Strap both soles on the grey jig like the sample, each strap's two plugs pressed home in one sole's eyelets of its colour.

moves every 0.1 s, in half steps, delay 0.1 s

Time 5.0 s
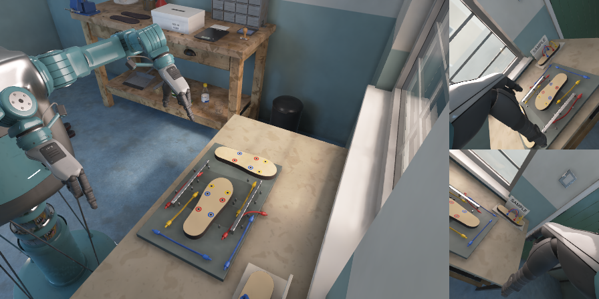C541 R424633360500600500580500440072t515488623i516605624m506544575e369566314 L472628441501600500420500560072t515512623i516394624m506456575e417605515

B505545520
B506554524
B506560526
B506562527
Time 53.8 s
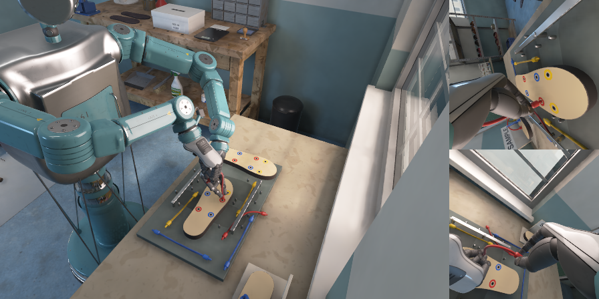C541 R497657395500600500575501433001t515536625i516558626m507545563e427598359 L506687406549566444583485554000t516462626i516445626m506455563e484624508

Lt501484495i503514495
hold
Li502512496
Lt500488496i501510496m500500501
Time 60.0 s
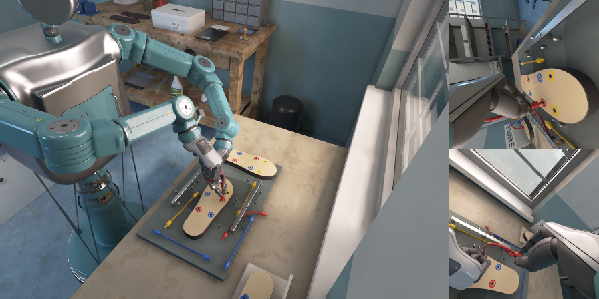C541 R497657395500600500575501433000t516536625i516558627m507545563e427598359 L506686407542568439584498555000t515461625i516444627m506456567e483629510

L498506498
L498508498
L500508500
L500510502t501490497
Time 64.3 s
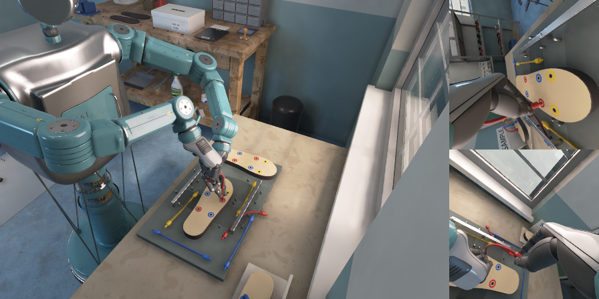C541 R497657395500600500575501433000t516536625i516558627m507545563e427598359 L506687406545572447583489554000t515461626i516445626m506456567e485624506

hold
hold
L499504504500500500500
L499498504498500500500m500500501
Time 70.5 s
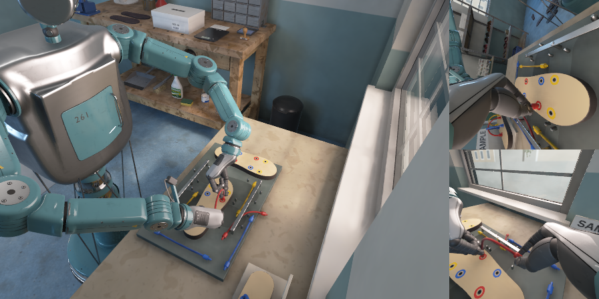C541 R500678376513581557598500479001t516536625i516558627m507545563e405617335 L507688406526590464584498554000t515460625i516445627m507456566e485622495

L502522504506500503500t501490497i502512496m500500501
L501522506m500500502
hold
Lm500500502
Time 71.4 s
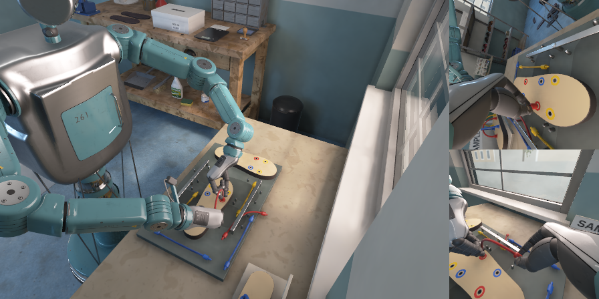C541 R500678376513581557598500479001t516536625i516558627m507545563e405617335 L507690406523591467584498554000t514459625i516443627m507456569e485622491

L501524508
Rt502509497
hold
hold
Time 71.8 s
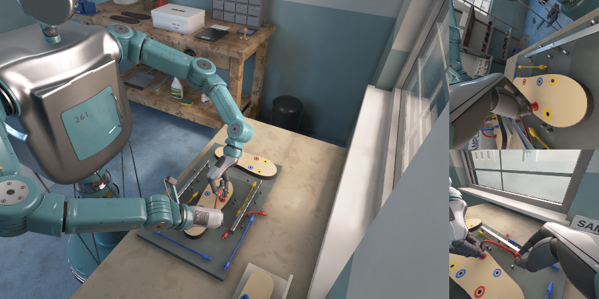C541 R500678376513581557598500479000t516536624i516558627m507545563e404617335 L507690407523591466584499554000t514459625i516443627m507456569e485623491

L502514504
L502508502
L502504500e501492496
L502502500
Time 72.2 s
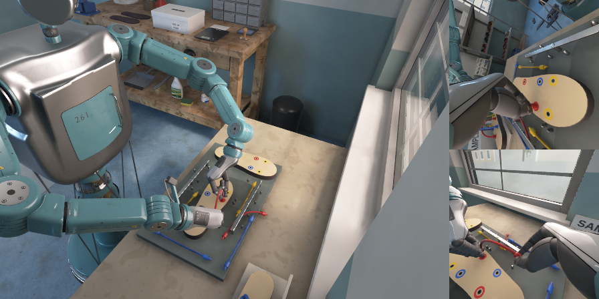C541 R500678376512581557598500479000t516536624i516558627m507545563e405617335 L507690407523592467584498554000t514459625i516443627m507456569e485622491

hold
hold
L500500500
hold
hold
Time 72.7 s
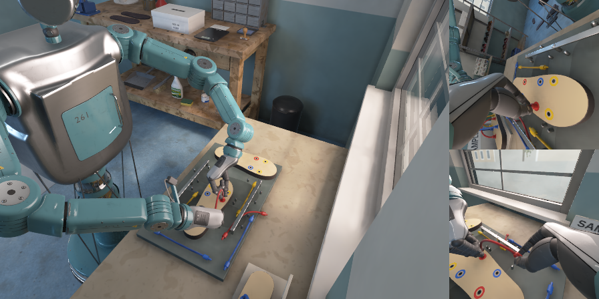C541 R500678376512581557598500479000t516536624i516558627m507545563e404617335 L507689407523592467584498554000t514459625i516443627m507456569e485621491

hold
Lt501491497i502512496m500501501
L502502500t501497498i501506498m500501502
Lt501506499i500497499m500500504
Lt501510500i500493499m500500505
L500502502t500510500i499493499m500500502
R500500500 Lt500507500m500500502
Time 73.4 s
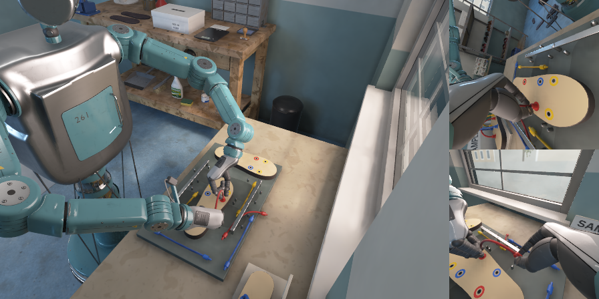C541 R500678376512581557598500479000t516536624i516558627m507545563e404617335 L507690407523592467584498554003t515466625i516439626m507457573e485621491

Lt500502500
hold
L498498500
L497488504
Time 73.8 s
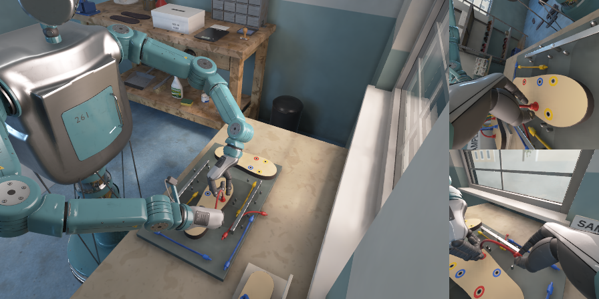C541 R500678376512581557598500479000t516536624i516558627m507545563e404617335 L507690407523592467584498554009t515470625i515436625m507456575e485621491

R498502500498502500500 L495474509500498500500
R492502501494508501500 L492456515502492502500
R482504504492514503500 L488450516504482503500
R473506510493518505500 L491462509507468505500
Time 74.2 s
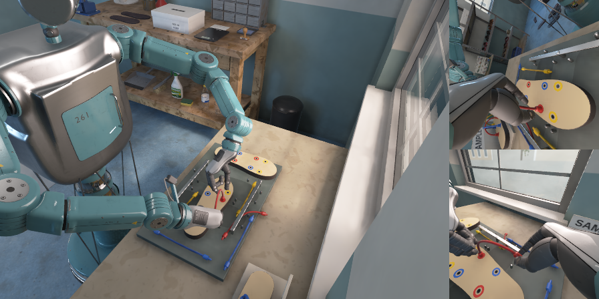C541 R499679376515583554597500474000t516536624i516558627m507545563e405613334 L505682409524592470581498559009t515470625i515436625m507456575e487616497

R471508512493520505500 L494476503507460509500e508462519
R471510510490526503500 L500482498509452511500
R469512510488530504500 L499484496510446513500
R469514510487532506500 L500486498508442515500
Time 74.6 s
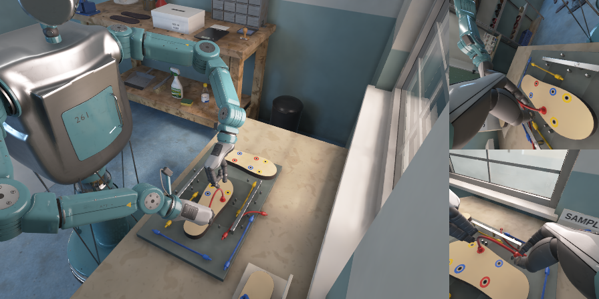C541 R492681378521587545591501458000t517536624i516558627m507545563e399618332 L505678410525596485557498582009t515470625i515436625m507456575e489608500

R470516514487532506500 L502486498506442515500
R470520516487532508500 L504486498506442515500e503448490
R468524516487532510500 L502486498504440518500e500440486
R475528511491524507500 L502486498502440518500
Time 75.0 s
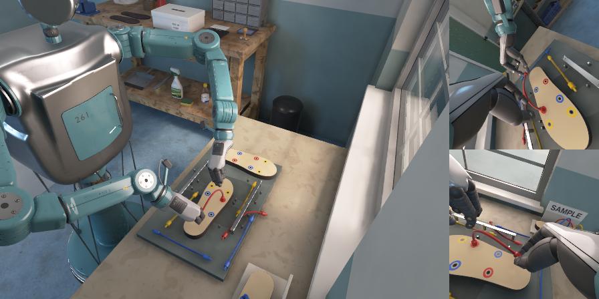C541 R486685380525592531578500438000t517536624i516558627m507545563e400624334 L505675410518598498519499598009t515470625i515436625m507456575e489598498

R487532508494512503500 L502486498500440518500
R494532503498504502500 L502486498498440518500e498472496
R498522500 L504484499496440517500e501494504
R500510500 L504486501494440517500
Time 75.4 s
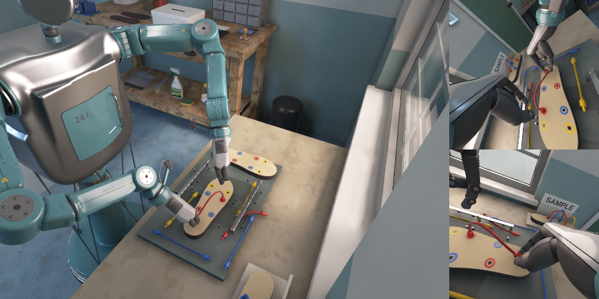C541 R484691381525593528575500433000t517536624i516558627m507545563e401628336 L505672410507600502482500598009t515470625i515436625m507456575e489591496

L504486501494440515500
L502486500492442515500
L502486500490442513500
L502490502489450511500
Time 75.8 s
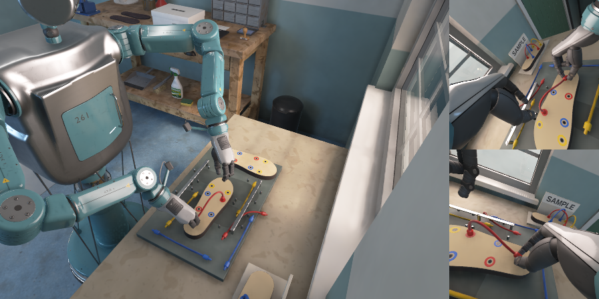C541 R484691381525593528575500433000t517536624i516558627m507545563e401628337 L505669410495600496439500579009t515470625i515436625m507456575e489593499

L500492502493462509500
L500496500497476504500
L500498500
hold
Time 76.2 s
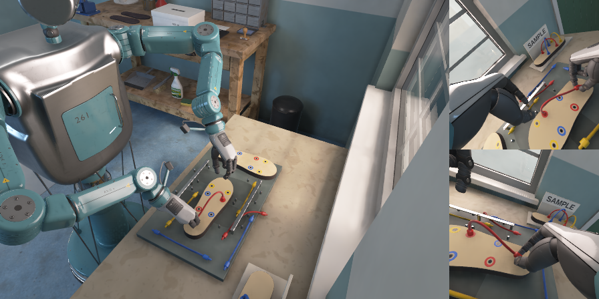C541 R484691381525593528575500434000t517536624i516558627m507545563e401628337 L505668410492599491425500566009t515470625i515436625m507456575e489595500

Rt500508497i501490496
hold
Rt500506499i500493498
Rt500502500i500499500
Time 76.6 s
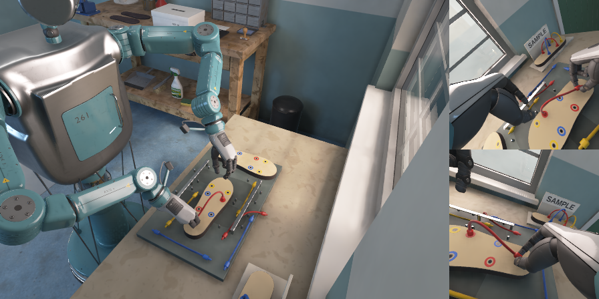C541 R484691381525593528575500434001t516535624i516558626m507545563e401628337 L505668410492599491425500567009t515470625i515436625m507456575e489595500

Rt501500500i500501501
Rt501499499i501502500
Rt500498500i500502500
Rt500497500i500504500m500500501
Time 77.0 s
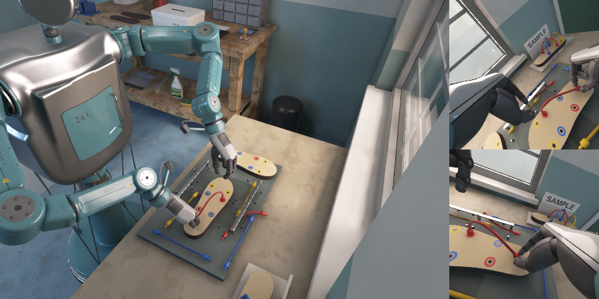C541 R484691381525593528575500434003t517534624i516560626m507545563e401628337 L505668410492599491425500567009t515470625i515436625m507456575e489595500

Rt499495500i499506499m500498504
Rt499497500i499504499m500499507
Rt499498500i499502499m500500504
Rm500500502
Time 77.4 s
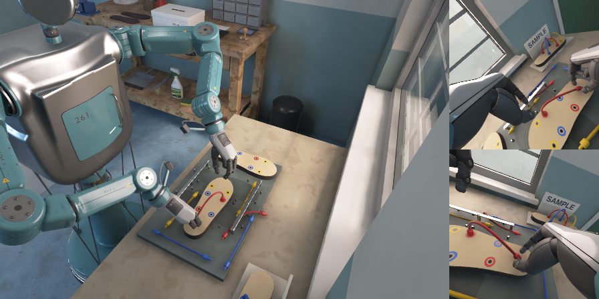C541 R484691381525593528575500434009t516530624i515565626m507543569e401628337 L505668410492599491425500567009t515470625i515436625m507456575e489595500

Ri500499500m499500502
hold
R500498498m500500502
R498490496m500500502
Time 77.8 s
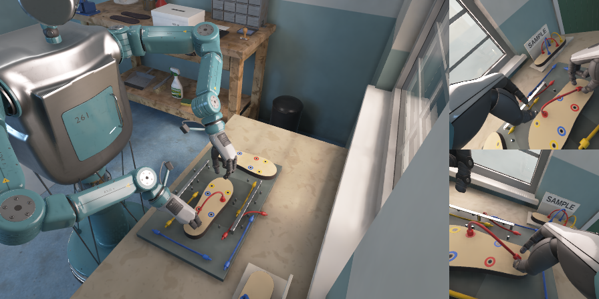C541 R484691381525593528575500434009t515530624i515564626m506543570e401628337 L505668410492599491425500567009t515470625i515436625m507456575e489595500

R491476491m500500502 L498500496
R482462484500492500500m500500502e481468474 L490504485e500498484
R473460475500478500500m500500502e465458460 L478508469e498502468
R462472471500460500500e447456452 L463514446e495510446
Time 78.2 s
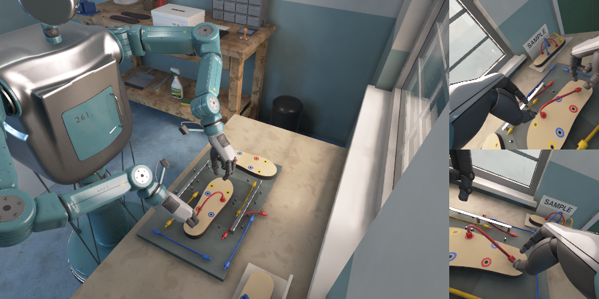C541 R481685378523593529579500439008t515530624i515564626m506543573e397623331 L503668407492599491425500567009t515470625i515436625m507456575e489595496

R455490467500448500500m500501502e438456454 L453518429e493518430
R453498466500440500500 L445520418e485520417
R454500468500440502500 L446524422e482524420
R458500471500444502500 L458530441498500500500e482526438
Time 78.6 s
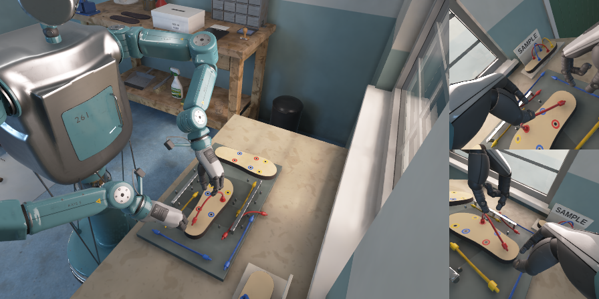C541 R471683371509593536597500475009t515530624i515564626m506544574e385613323 L493673391492599491425500567009t515470625i515436625m507456575e487599480

R463500477502450502500 L475534461
R469498478500456500500e501440494 L487528479
R475498479500464500500e498466496 L493520493
R478500483500470500500e483502494 L500512498
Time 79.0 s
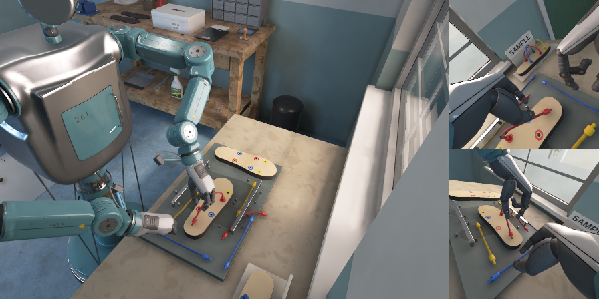C541 R463683366497593537600500506009t515530624i515564626m506544575e384602321 L489679386492599491425500567009t515470625i515436625m507456575e485603474

R478498487500470500500e471530494 L500508498
R474502487500468500500 L498508500
R476500487500470500500
R485500492500478500500
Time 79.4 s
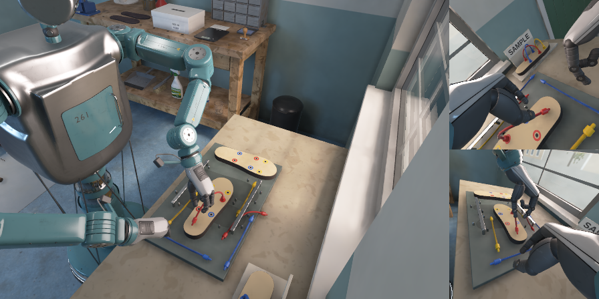C541 R459683364491593536597500524009t515530624i515564626m506544575e380607320 L489680386492599491425500567009t515470625i515436625m507456575e484604474

hold
hold
hold
L496516502502486498500
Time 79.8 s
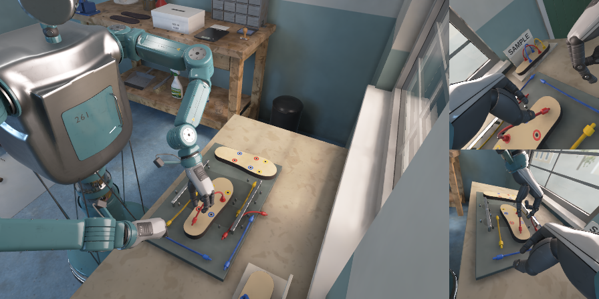C541 R458683363488593535595500531009t515530624i515564626m506544575e378609320 L489680386492599491425500567009t515470625i515436625m507456575e485604474

L492530503504474498500
L490540499502476498500
R498500500 L494540499502486498500
L496534499502494500500
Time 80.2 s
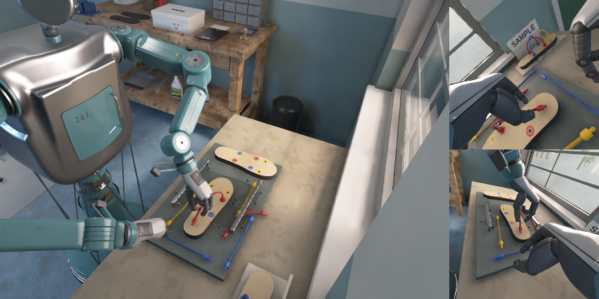C541 R458683363488593535595500531009t515530624i515564626m506544575e378609320 L487687386495599491416500555009t515470625i515436625m507456575e482610470

L500520500
L500510500
hold
L500500500
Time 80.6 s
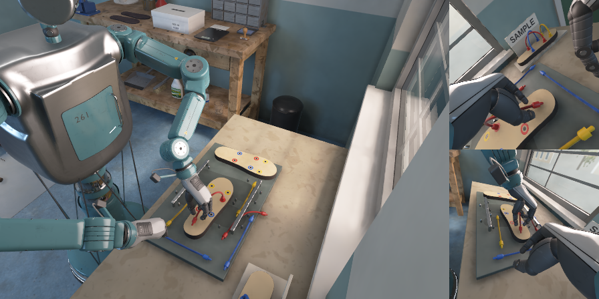C541 R458683363488593535595500531009t515530624i515564626m506544575e378609320 L487690386494600492416500554009t515470625i515436625m507456575e482612470

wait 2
L500502500t500493500i501505500
hold
Lt500493500i501505500
Lt500494500i500505500
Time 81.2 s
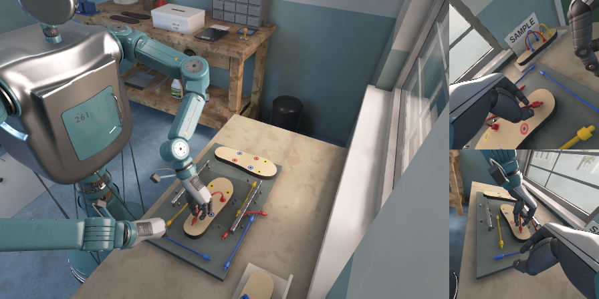C541 R458683363488593535595500531009t515530624i515564626m506544575e378609320 L487690386494600492416500554000t515464625i516440626m507456575e481612470

Lt500494500i500505500
Lt500494500i500505500
Lt500493499i501506499
Lt500492499i501508499
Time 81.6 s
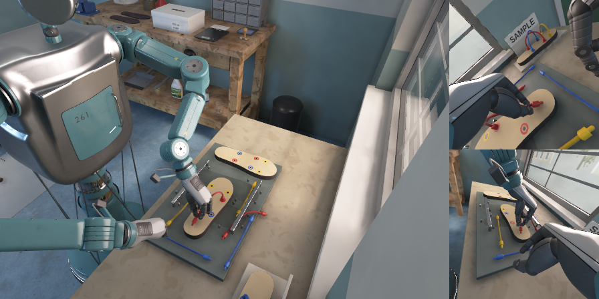C541 R458683363488593535595500531009t515530624i515564626m506544575e378609320 L487690386494600492416500554000t515461626i516443626m507456575e481612470

Lt500495499i501504499
Lt501491497i502509497m500500499
Lt501484495i502515495m500500497
Lt501483495i503517495
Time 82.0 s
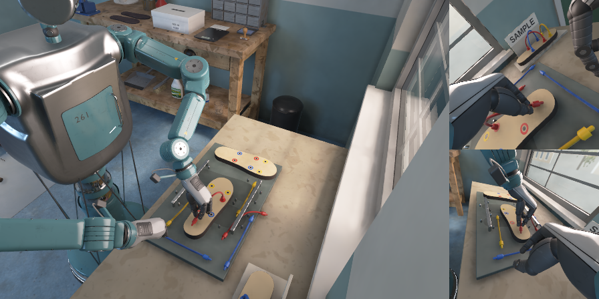C541 R458683363488593535595500531009t515530624i515564626m506544575e378609320 L487690386494600492416500554000t515459626i516444626m507456574e481612470

Lm500500497
Lm500500497
Lt500482494i501516494m500500497
L500496500503502496500t500482494m500500497e499488492
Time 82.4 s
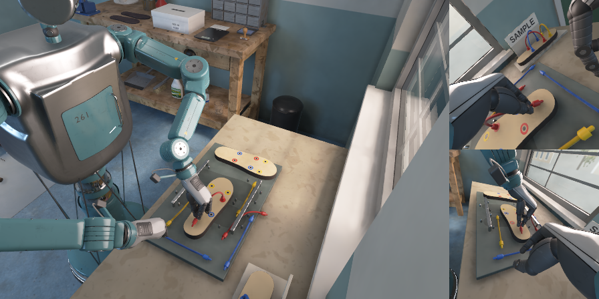C541 R458683363488593535595500531009t515530624i515564626m506544575e378609320 L487690386494600492416500554000t516460626i518446627m507456570e481612470

L501486504511504491500m500500497
L501478506518510484500m500500497
L501476510522514479500m500500497
L500478514525516477500m500500497
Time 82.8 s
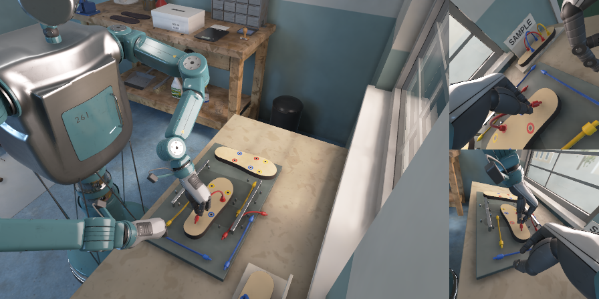C541 R458683363488593535595500531009t515530624i515564626m506544575e378609320 L488687387503600501419502558000t515459626i516445627m507456566e481609467

L502480514525516475500e492488483
L499484510525518475500m500499498e492494485
L497490510523518473500e490496481
L497492508523518473500e490504483
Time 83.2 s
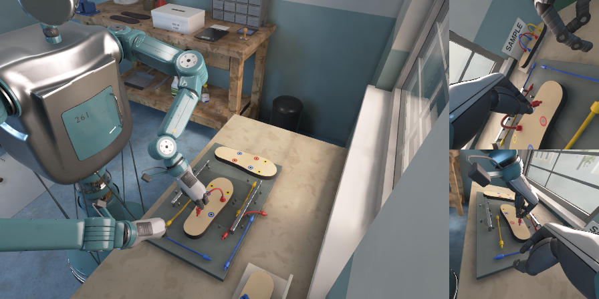C541 R458683363488593535595500531009t515530624i515564626m506544575e378609320 L488683390522596517427505569000t515459626i516445627m507456563e479605463

L495494509520518471500e490512485
L493498509520518471500e491522489
L493500509519518471500e488520485
L491500507518516469500e489526489
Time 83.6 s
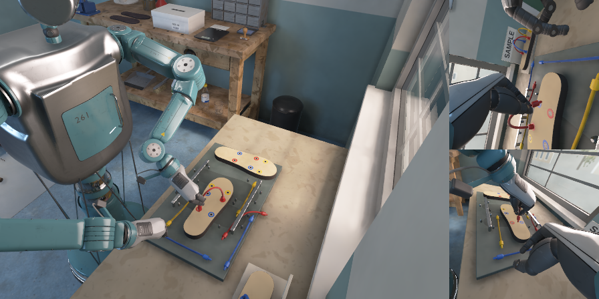C541 R458683363488593535595500531009t515530624i515564626m506544575e378609320 L488682393546585527440508579000t515459626i516445627m507455563e477608460

L491500507518516469500e489536493
L489502505516518470500e490542499
L489504507514520470500e492542503
L487508512511524472500e498538512
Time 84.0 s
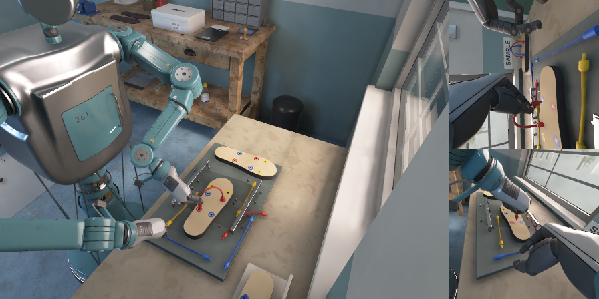C541 R458683363488593535595500531009t515530624i515564626m506544575e378609320 L487682394567569528453510587000t515459626i516445627m507455563e475616459

L490512515508526481500e508530527
L494514513505524489500e512522531
L497516508501516496500e509520525
L499512504500510498500e504514516
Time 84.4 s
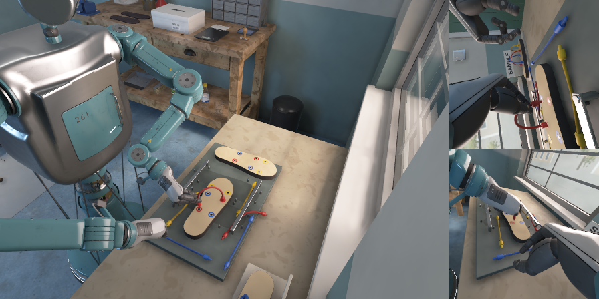C541 R458683363488593535595500531009t515530624i515564626m506544575e378609320 L486684396577561520467510594000t515459626i516445627m507455563e476620463

hold
L500502500
hold
hold
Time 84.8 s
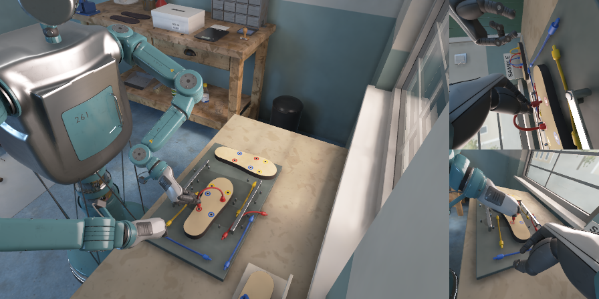C541 R458683363488593535595500531009t515530624i515564626m506544575e378609320 L486685397578561518470511595000t515459626i516445627m507455563e477622465

hold
L502500498507500507500
L504500498512500513500
L503500496514500514500
L502502498514500514500
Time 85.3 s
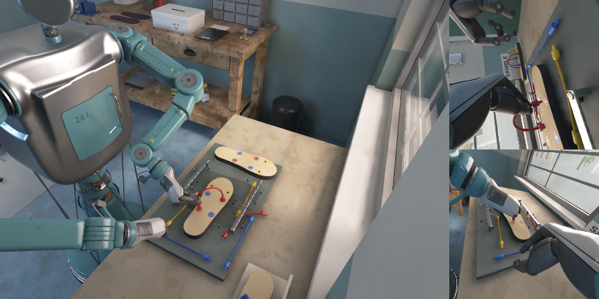C541 R458683363488593535595500531009t515530624i515564626m506544575e378609320 L486685396574564521470504595000t515459626i516445627m507455563e477621465

L502502498512500513500
L502500498509500507500
hold
hold
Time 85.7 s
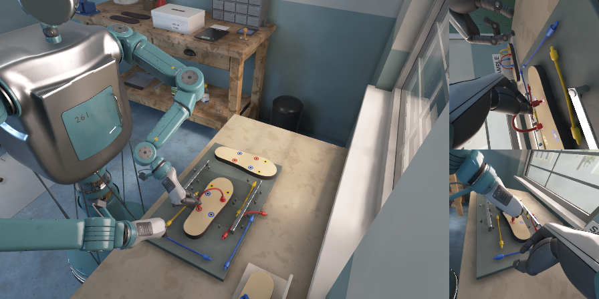C541 R458683363488593535595500531009t515530624i515564626m506544575e378609320 L486685396570567526470494595000t515459626i516445627m507455563e477619465

hold
L500506502
L500510502
L500510500
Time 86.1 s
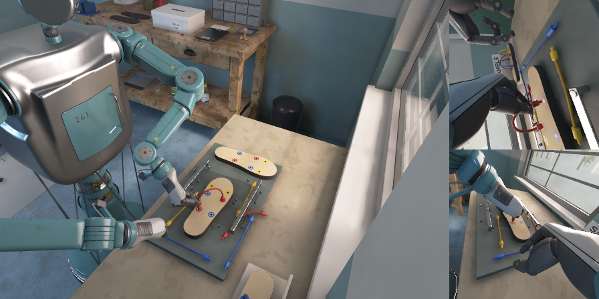C541 R458683363488593535595500531009t515530624i515564626m506544575e378609320 L486686396570567526470494595000t515459626i516445627m507455563e477620465

L500506500
L500506500
L500508500
hold
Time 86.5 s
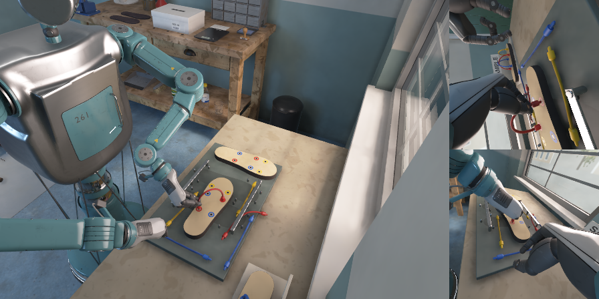C541 R458683363488593535595500531009t515530624i515564626m506544575e378609320 L486687396570567526470494595000t515459626i516445627m507455563e477621465

hold
hold
L500504502496500517500t502478492i504521492
L502504504490500530500t502475491i504523491
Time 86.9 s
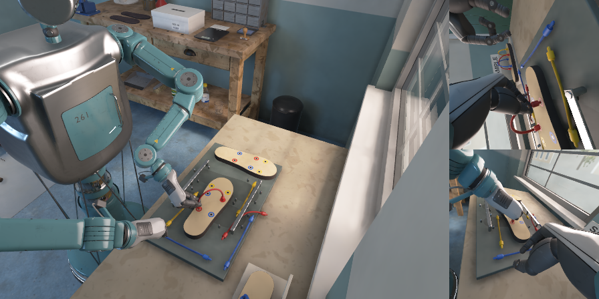C541 R457683363488593535595500531009t515530624i515564626m506544575e378609320 L486688396569568526470494595000t515459626i516445626m507455563e477621466

L507506505486498536500i504524490
L507510505487500538500e522494546
L507514505487500540500e520496548
L505516507486500536500e518502544
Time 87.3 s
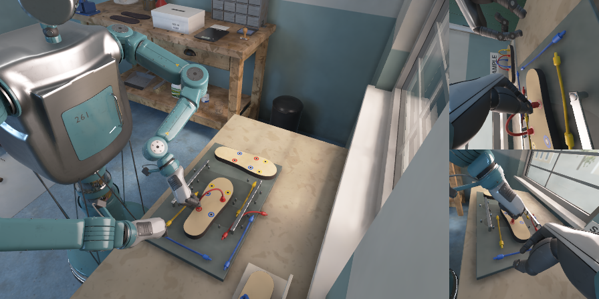C541 R457683363489593535595500531009t515530624i515564626m506544575e378609320 L486688396553583520471496596000t515459626i517446627m507455563e481620473

L503522508493500523500
L501526506498500512500t502477492i503521492
L499528506t501483494i501516494m500500501
Lt502487496i502512496m500500502
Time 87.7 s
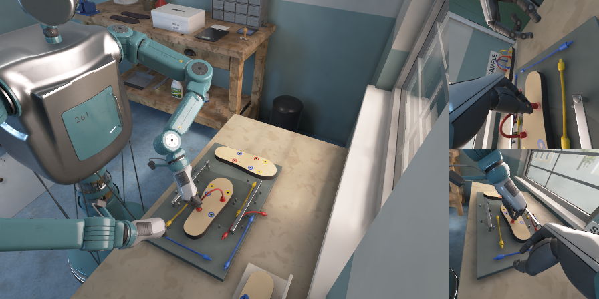C541 R457683363489593535595500531009t515530624i515564626m506544575e378609320 L487689396539591513471498596000t514459626i516446626m507455563e483619479

Lt502487496m500501504
Lm500501504
hold
Lm500500502
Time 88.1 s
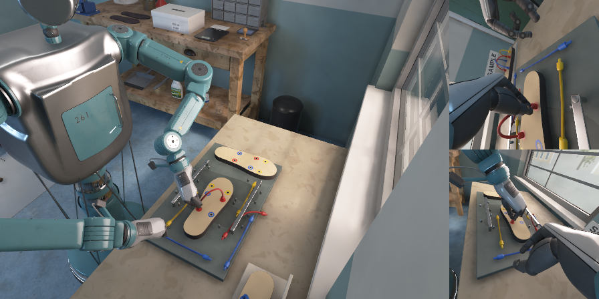C541 R457683363489593535595500531009t515530624i515564626m506544575e378609320 L487690396538592513471498596000t514460626i516447626m507456567e483620479

hold
L499516504
L500510502m500500501
L500504502
L500502500t502485495i502512496
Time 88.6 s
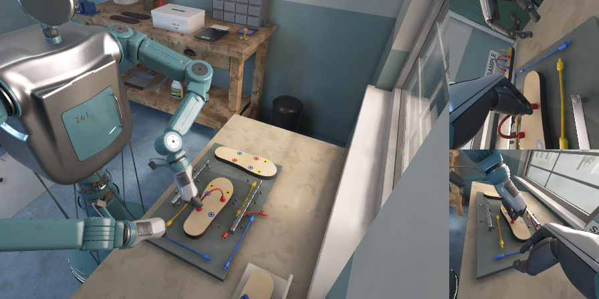C541 R457683363488593535595500531009t515530624i515564626m506544575e378609320 L487689396538592514471498596000t514460626i516447626m507456569e483620479

L500502500t502484495i502513496m500500499
L500502500t502482494i502514495
Lt502481494i503515495m500500498
Lt502480494i503516494m500500498
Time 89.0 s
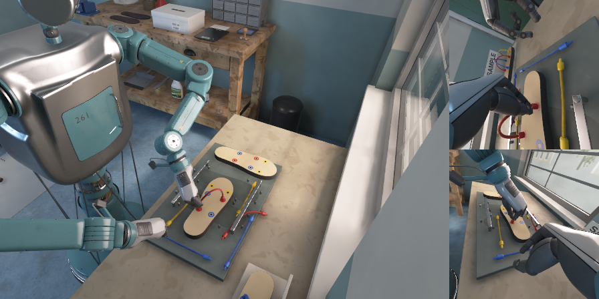C541 R458683363488593535595500531009t515530624i515564626m506544575e378609320 L487689396537592514471497596000t515459626i517446626m507456568e483620479

Lt502480493i503517493
Lt502479493i502519493m500500498
Lt502478492i503520492
R504500499t500497500i500503500 Lm500499499
R518500496498506498500 Lt502487495i502512495m500500502
